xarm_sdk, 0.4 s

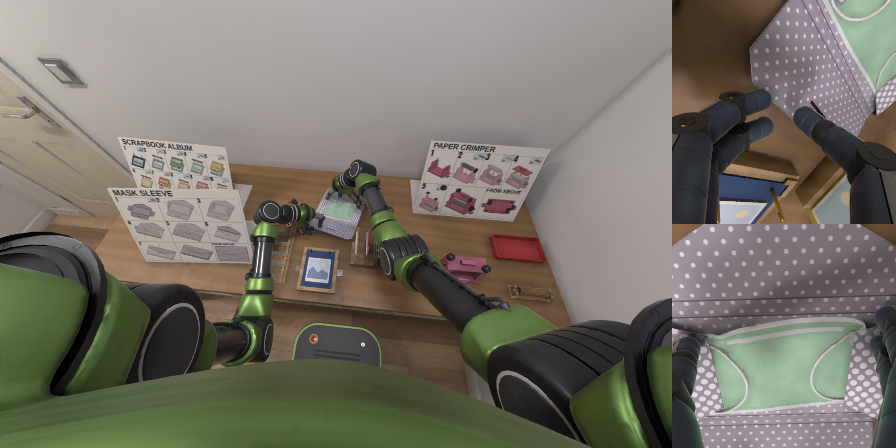R 677 34 23, 9 -4 -100, -19 -98 2, 126, tips 0 -75 146, 12 74 147, -12 74 147. L 518 130 54, 16 -32 -93, 48 -80 36, 15, tips 0 16 145, 12 -18 148, -12 -15 147. Base. Head 6 60. Camera 99 8 826, 50 5 -87, 10 -99 0
right.set_servo_cartesian([676.7, 34.3, 22.7, 179.0, -5.4, -10.8])
right.set_gripper_position(850)
right.move_thumb(0.0, -74.9, 145.6)
right.move_index(11.5, 74.2, 146.6)
right.move_middle(-11.5, 73.8, 146.6)
left.set_servo_cartesian([518.3, 129.9, 53.6, 159.0, 1.5, 30.7])
left.set_gripper_position(104)
left.move_thumb(0.0, 16.0, 145.4)
left.move_index(11.5, -18.0, 147.5)
left.move_middle(-11.5, -14.9, 146.7)
base.move(0.0, 0.0, 0.0)
head.move(5.9, 60.0)

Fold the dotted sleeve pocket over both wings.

right.set_servo_cartesian([675.4, 34.2, 19.5, 179.2, -5.2, -10.8])
right.move_thumb(0.0, -74.7, 146.0)
right.move_index(11.5, 73.7, 146.3)
right.move_middle(-11.5, 71.2, 147.6)
left.set_servo_cartesian([543.1, 123.8, 85.5, 159.1, 1.6, 24.8])
left.set_gripper_position(87)
left.move_thumb(0.0, 16.1, 145.4)
left.move_index(11.5, -12.1, 145.5)
left.move_middle(-11.5, -15.4, 147.1)
base.move(0.1, -0.1, 0.0)
